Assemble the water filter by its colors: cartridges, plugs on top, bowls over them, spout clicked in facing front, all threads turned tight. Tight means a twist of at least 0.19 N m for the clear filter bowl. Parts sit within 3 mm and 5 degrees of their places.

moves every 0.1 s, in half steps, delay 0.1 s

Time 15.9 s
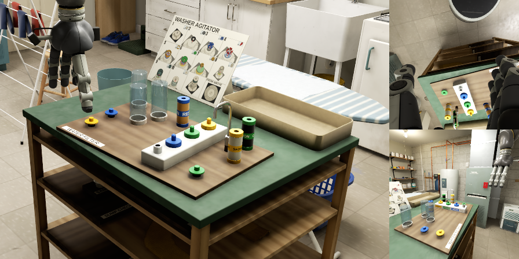C525 R434615550500600500451500587152t500408676i530590678m500590678r470590678e350495540

hold
B504500497
B514500490
B527500481
B540499472
B550498464
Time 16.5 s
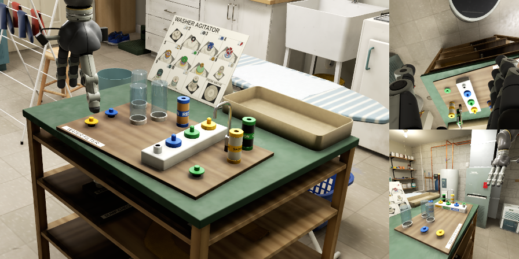C525 R444615548500600500455500589152t500408676i530590678m500590678r470590678e359495543

R502502498 B557498460
B560498459
B560498458
B557498459
B551498464
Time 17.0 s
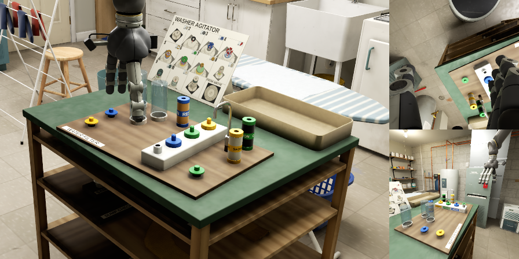C525 R474615540500600500470500595152t500408676i530590678m500590678r470590678e389495548

R498498498 B542499471
B530499480
R496498500 B517499488
R496498500
hold
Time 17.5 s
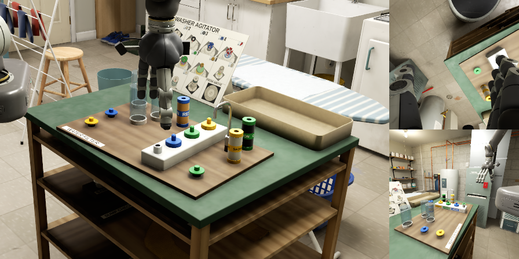C525 R486615535500600500477500597152t500408676i530590678m500590678r470590678e403495549

hold
hold
hold
hold
hold
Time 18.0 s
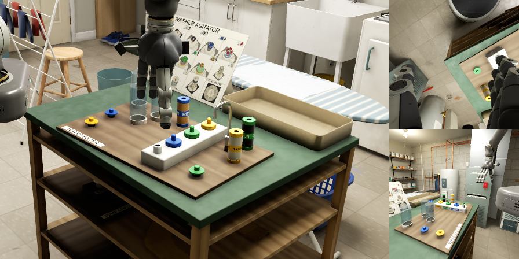C525 R486615535500600500477500597152t500408676i530590678m500590678r470590678e402495549

R503498504t500507500i500493500m500493500r500493500
R507496509500502500500t500512500i500488500m500488500r500488500
R514498518500506500500i500489500m500489500r500489500
R522500529500508500500t500509499i500490499m500490499r500490499
R530504541500508500500t500507499i500490499m500490499r500490499
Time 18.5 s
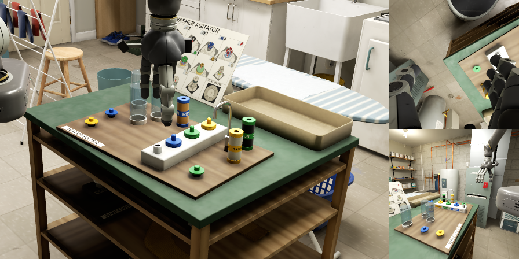C525 R489615539500600500480500598134t500420676i530577678m500577678r470577678e404496549

R535508548500510500500t500507500i500489500m500489500r500489500
R540510555500514500500t500507500i500488500m500488500r500488500
R544510557500514500500t500507500i500488500m500488500r500488500
R544510559500514500500t500508500i500488500m500488500r500488500
R544512561500514500500t500508499i500488500m500488500r500488500
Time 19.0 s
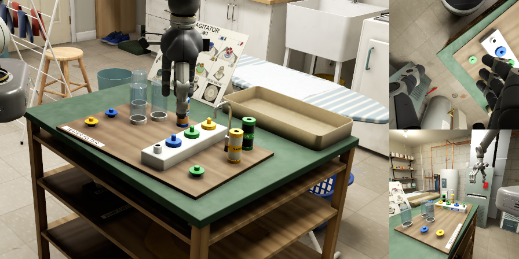C525 R500617554499600500492500600106t500430676i530559678m500559678r470559678e414499551

R544512561500516498500t500509499i500488500m500488500r500488500
R546512559502516498500t500510500i500488500m500488500r500488500
R544512559502514498500t500510500i500488500m500488500r500488500
R544512559500514500500t500511500i500488500m500488500r500488500
R544512561500514500500t500511500i500495500m500495500r500495500
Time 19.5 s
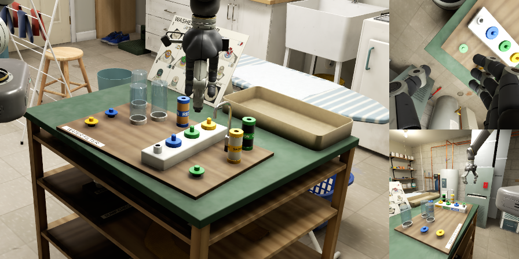C525 R512621571499600500507500600075t500443676i530541678m500541678r470541678e426506556

R544514561500514498500t500511500i500495500m500495500r500495500
R544514559502514498500t500512500
R544514559502514498500t500512500
R544514559500514500500t500504500i500497500m500497500r500497500
R544516559500514500500t500516497i500490498m500490498r500490498
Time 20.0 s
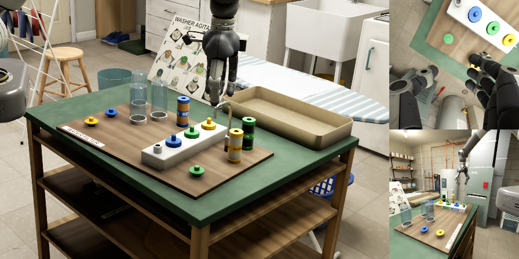C525 R523624585500600500519500598057t500457676i530537678m500537678r470537678e436513562

R544516559500514498500t500503500i500499500m500499500r500499500
R544518559502514498500t500515497i500495499m500495499r500495499
R542520559502514498500t500497501i500505501m500505501r500505501
R544522559500514498500
R542522557500514500500
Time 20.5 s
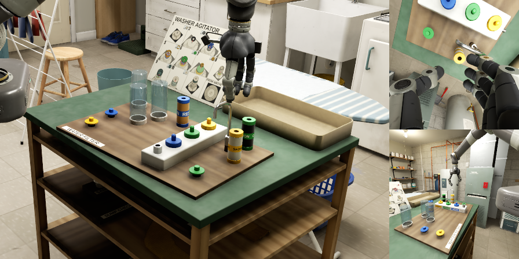C525 R535629602500600500533500594044t500466675i530533678m500533678r470533678e447524571

R542526557500514500500
R542530555500514498500
R541532553502512498500
R539536549502512498500
R534540546500512498500
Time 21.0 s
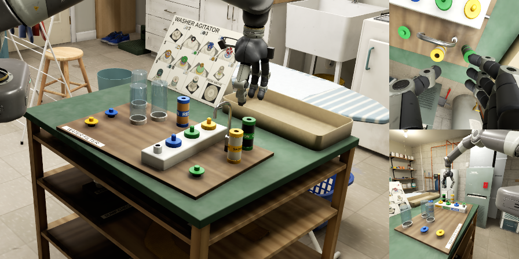C525 R548638618499600500546500589051t500461676i530536678m500536678r470536678e459547584

R527544539500508498500
R522542527502506498500
R514536514502504500500
R507528507
R503522506500502498500
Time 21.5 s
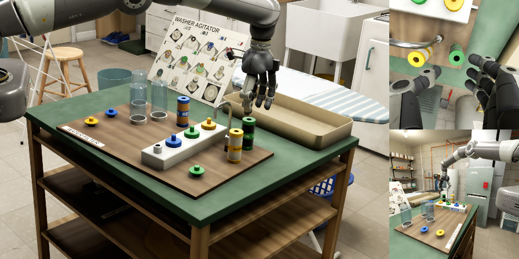C525 R553648625499600500551500586051t500461676i530536678m500536678r470536678e462561589

R503514504
hold
hold
hold
R498500500
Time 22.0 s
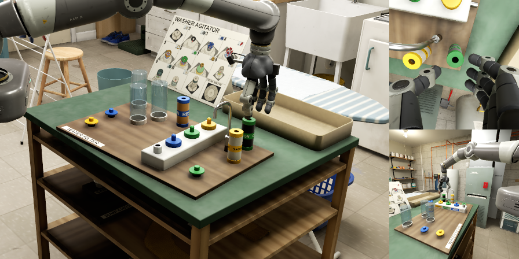C525 R553650625500600500551500586051t500461676i530536678m500536678r470536678e463563589

hold
hold
R502508500
R504518501500498502500
R502532502
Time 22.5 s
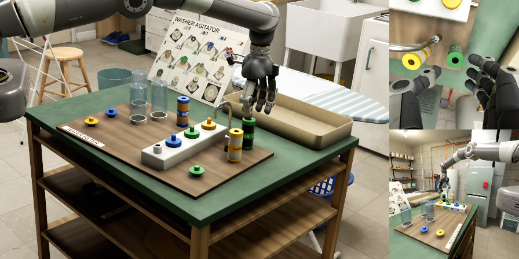C525 R553652625500600500551500586051t500461676i530536678m500536678r470536678e463563589

R502544502
R500544500
R500538500
R500526500
R500516500
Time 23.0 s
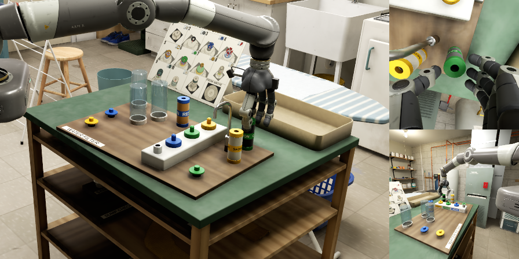C525 R554663626499600500551500586051t500461676i530536678m500536678r470536678e465572590

hold
hold
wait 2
Rt500504500i500496500m500496500r500496500
Rt500512500i500489500m500489500r500489500
Rt500506498i500497499m500497499r500497499
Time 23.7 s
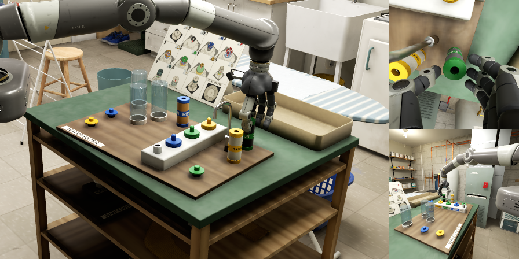C525 R554663626499600500551500586050t500462676i530536678m500536678r470536678e465572590

Rt500502500i500498500m500498500r500498500
Rt500504500i500495500m500495500r500495500
Rt500503501i500496500m500496500r500496500
Ri500495500m500495500r500495500
Rt500504499
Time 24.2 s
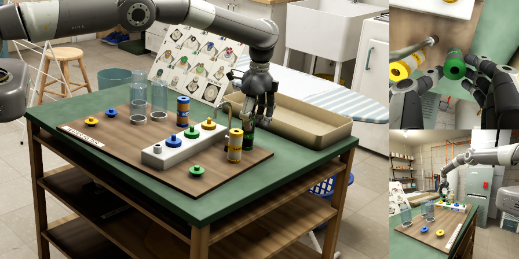C525 R554663626499600500551500586033t500470676i530527678m500527678r470527678e465572590

Rt500512496i500494498m500494498r500494498
Rm500494498
R500498500t500509497
R500488500t500509497i500494498m500493498
R500474500t500510497i500492498m500492498r500498500
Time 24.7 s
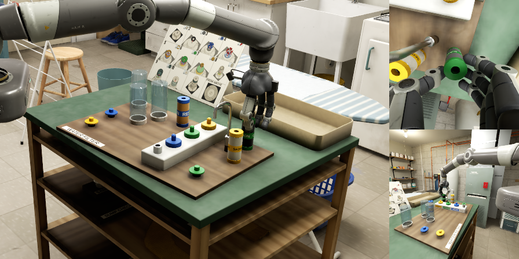C525 R554663626499600500551500586028t500474675i530526678m500526678r470521676e465572590

R498450498i500493498m500493498
R498428498t500511497i500491498m500491498r500498500
R500408500t500512497r500498500
R498396500
R496392501t500513496i500489497m500489497r500497500
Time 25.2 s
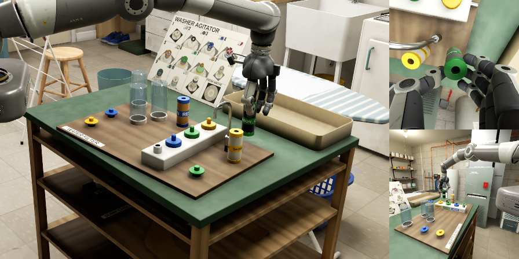C525 R554648626500600500551500586028t500475675i530526678m500526678r470519676e463564590

R492392499500502500500t500510497i500491498m500491498r500499500
R486394498t500506498i500493498m500493498r500501500
R475396497500502502500t500504499i500494499m500494499r500504501
R463410495500502502500t500502499i500495499m500495499r500504501
R455430494500504502500t500501500i500496499m500496499r500504501
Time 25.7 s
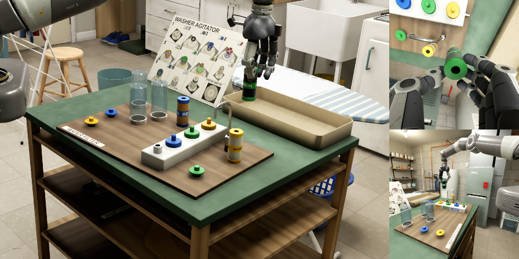C525 R550616625500600501552499586028t500474675i530526678m500526678r470519676e456546589

R443460493500506502500t500501500i500497499
R434490492500506502500i500496499
R426522492500506502500t500504499
R422542492500506502500
R420558492500508502500
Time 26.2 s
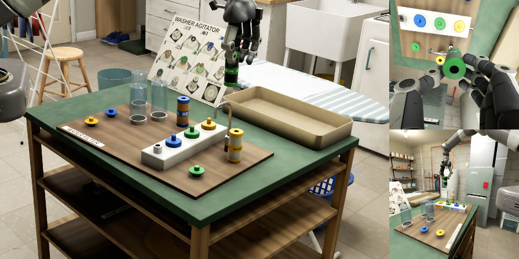C525 R534611624499600501556499583029t500472676i530525678m500525678r470522677e445527584

R420566492500508502500
R426574492500506502500
R434576492500506502500
R451572494
R469562498
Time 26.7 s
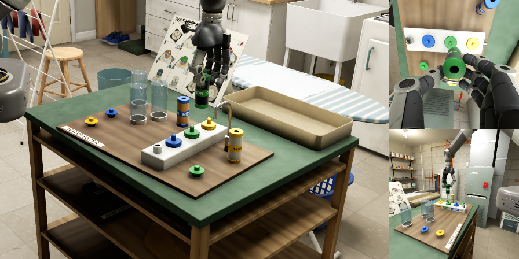C525 R514630622498600502561500579029t500472676i530525678m500525678r470522677e436516582

R484546498500502500500
R494530499
R498514498
hold
hold
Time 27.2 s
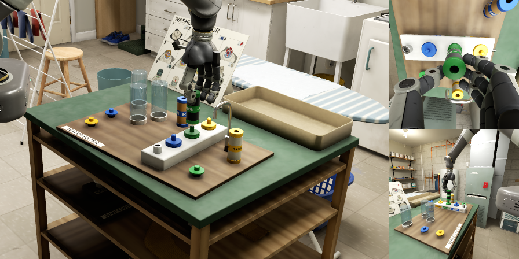C525 R509642621498600502562500578029t500472676i530525678m500525678r470522677e437518583

R502504502500498502500
R504510503501498504500
R502522502
R500530500
R500528500
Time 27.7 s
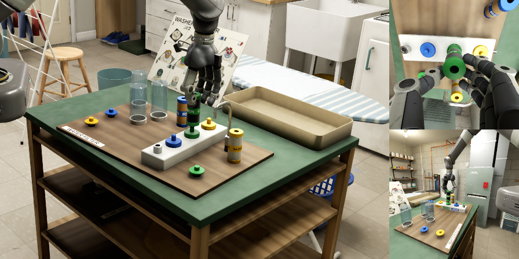C525 R510644622496600502562501579029t500472676i530525678m500525678r470522677e439520583

R500524500
R500516500
R500508498
hold
hold
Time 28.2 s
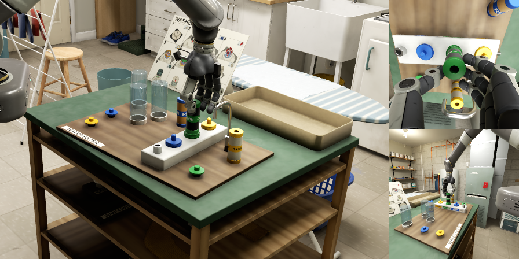C525 R510650622497600502562501579029t500472676i530525678m500525678r470522677e442522584

R500500500
hold
Rt500503499i500498499m500498499
Rt500501500i500499500m500499500
Rt500499500i500501500m500501500r500501500
Rt500498500i500502500m500502500r500503500
Rt500496500i500504500m500504500r500504500
Rt500495500i500504500m500505500r500505500
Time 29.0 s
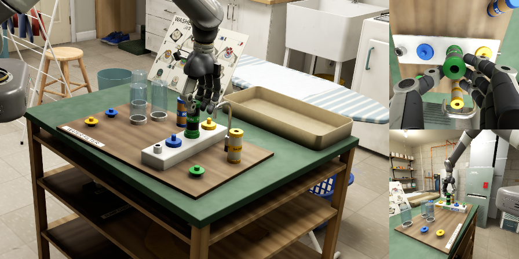C525 R510650622497600502562501579033t500470676i530527678m500527678r470524677e442522584

Rt500492500i500509500m500508500r500510501
Ri500507500m500507500r500509501
Rr500507501
hold
Rr500502500
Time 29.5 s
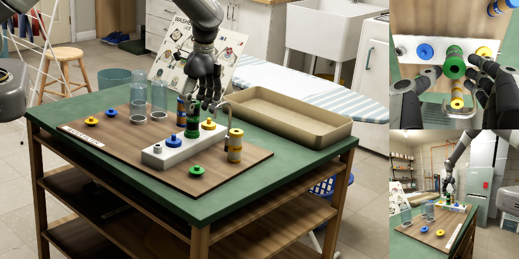C525 R510650622497600502562501579049t500463676i530535678m500535678r470534678e442522584

R500490500
R500474500t500498500i500501500m500501500r500502500
R502450498
R505430495498502500500t500499500
R517416490498504500500
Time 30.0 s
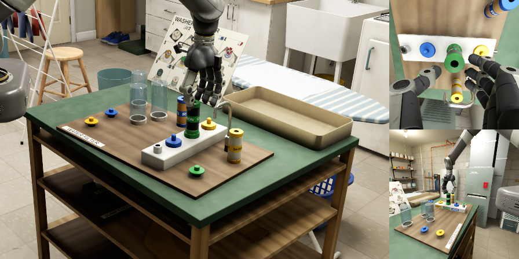C525 R510642621497600502562501579051t500462676i530536678m500536678r470536678e439520583

R530414482500508500500
R546432468500512500500
R561456460500514498500
R576486452498516498500
R585508444498520498500
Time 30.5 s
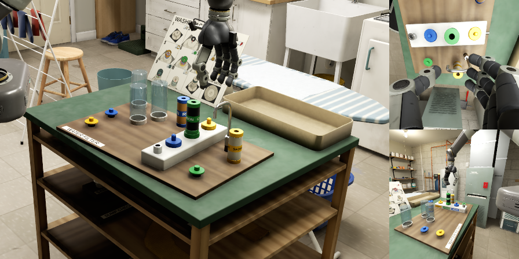C525 R522624614498600501569500572051t500461676i530536678m500536678r470536678e437517579

R580532447500520498500
R568552453500516498500
R548572469500512498500
R532584482498508498500
R515580492
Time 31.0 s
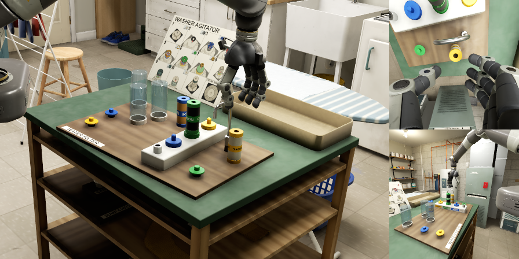C525 R541640601498600500580501560051t500461676i530536678m500536678r470536678e453534578

R504568497
R500546500
R498528500502500498500
R498512500
hold
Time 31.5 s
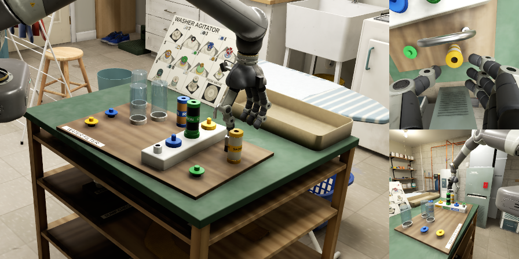C525 R541651601499600500580501560051t500461676i530536678m500536678r470536678e456539578

hold
hold
R502506502
R502516502498500498500
R500532500
R498542500
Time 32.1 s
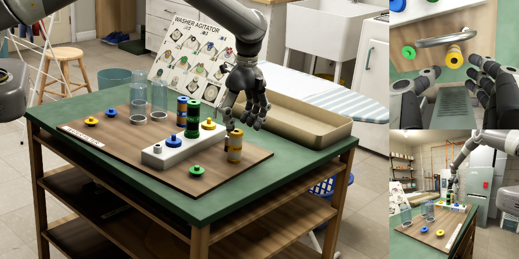C525 R542654601500600500580500560051t500461676i530536678m500536678r470536678e457541579

R500542498
R500534500
R500524500
R500514500
hold
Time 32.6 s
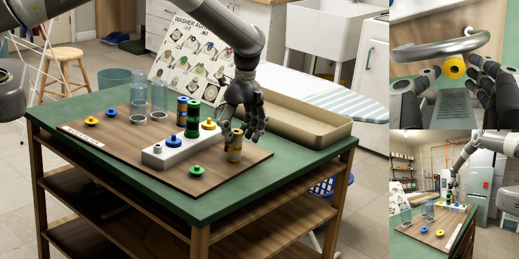C525 R542663601500600499580500560051t500461676i530536678m500536678r470536678e459545579

hold
hold
Rt500505500i500495500m500496500r500496500
Rt500512500i500488500m500488500r500488500
Rt500507498i500496499m500496499r500496499
Rt500503500i500497500m500498500r500498500
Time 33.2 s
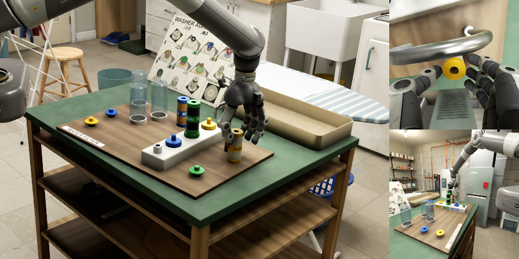C525 R542663601500600500580500560044t500465676i530532678m500532678r470532678e459545579

Rt500502500i500498500m500499500r500499500
Rt500512497i500492499m500493499r500493499
Rt500503500i500497500m500497500r500497500
Rt500504499i500498499m500498499r500498499
Rt500512496i500492497m500493498r500495498
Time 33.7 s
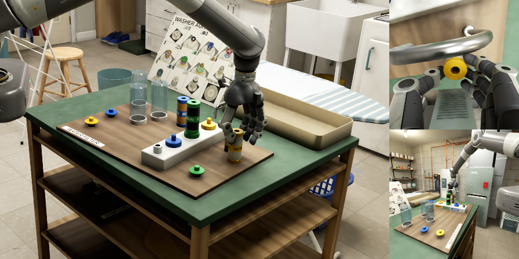C525 R542663601500600499580500560032t500472675i530527678m500528678r470526678e459545579

Rt500522492i500487496m500488497r500490497
R500498500t500523491i500486496m500487496r500490497
R500488500t500522491i500484496m500485496r500492498
R500474500t500519493
R498450500t500516495i500485496m500486497r500500501
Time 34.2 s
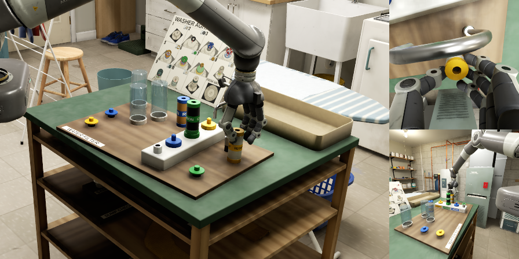C525 R542662601500600499580500560028t500477674i530527678m500528678r470515674e458543579

R498428500t500513496i500488497m500488497r500503502
R500408500t500510497i500490497m500491498r500504502
R500398500t500507498i500491498m500492498r500505502
R500392500t500505498i500493498m500494498r500505501
R500392500t500503499i500494498m500495499r500504501
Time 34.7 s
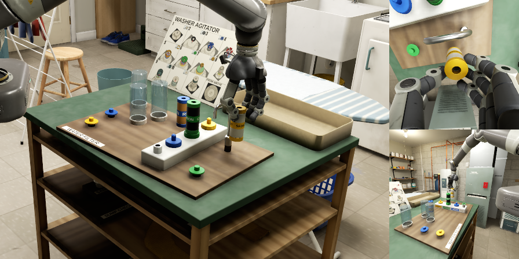C525 R542642601501600500580500560029t500475675i530527678m500528678r470518676e453534578

R498394502500502502500r500504501
R495400509500506502500i500493498m500495499r500502500
R485420524500510502500t500508498i500493498m500494498r500499500
R477442539500516502500t500509497i500492498m500493498
R466468561500524502500t500510497
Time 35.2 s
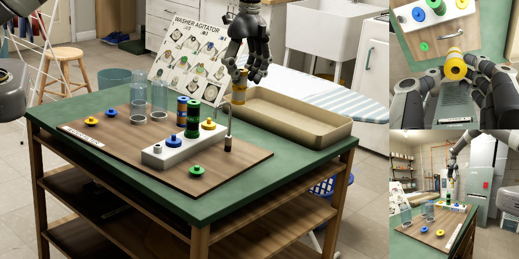C525 R539613605500600500583500555030t500474675i530526678m500527678r470522677e445525579

R456488576502532502500
R449510585502536502500t500509497
R451528585502534502500
R454548579502532502500t500507498
R460564568502528500500i500493498m500494499
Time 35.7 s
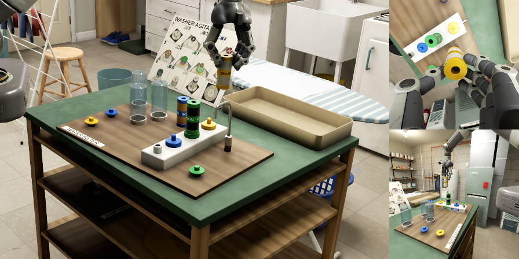C525 R527615626499600502596500528029t500474675i530526678m500527678r470521677e439522589

R469580553502522500500r500501500
R477588537502516500500
R487582522500510500500t500506498
R495564511
R497544504502502500500m500495498
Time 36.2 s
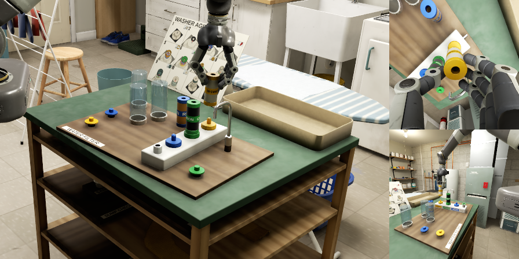C525 R520636637499600502599501512030t500474675i530526678m500527678r470522677e440527596

R498526500
R500512498t500507498m500494498
Rt500508498r500499500
Rt500509497i500492498
hold
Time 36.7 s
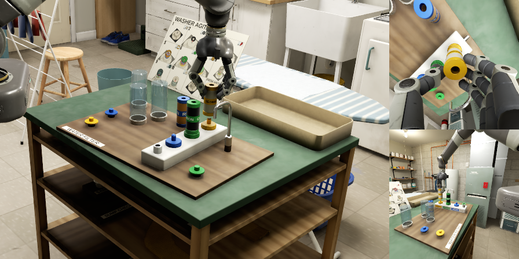C525 R520641637499600503599500511029t500474675i530526678m500526678r470521677e441528596

R500500500
R500504500498498498500t500508498
R500510500497498496500
R498522500
R498530500i500493499
R502530500t500507498
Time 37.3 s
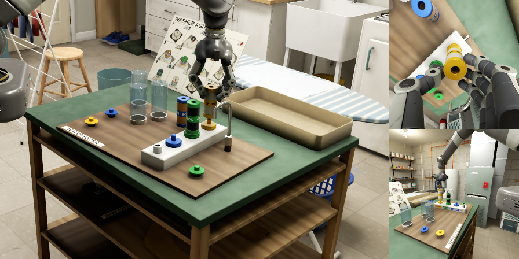C525 R520645637501600502599499512030t500474676i530526678m500526678r470521677e442530597

R502524500i500494498r500501500
R500516500t500506498m500495499
R500508500t500505499i500495498
Rr500501500
Rt500506499i500494499
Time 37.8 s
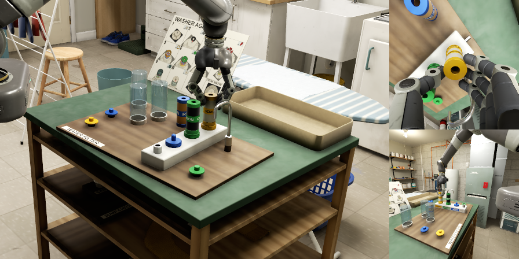C525 R520650638501600502599499512030t500473676i530526678m500526678r470522677e443532598

Rt500507498
hold
Rt500505499i500496499m500496499
Rt500502500i500498500m500499500
Rt500499500i500501500m500501500r500501500
R500502498498500500500t500498500i500502500m500502500r500502500
Rt500496500i500503500m500503500r500504500
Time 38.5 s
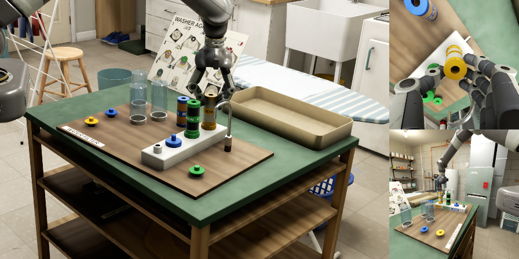C525 R520650637501600501599499512033t500472676i530527679m500528678r470523677e443532598

Rt500495500i500504500m500504500r500505500
Rt500491500i500508500m500508500r500510501
Rm500506500r500509501
hold
Ri500501499r500504500
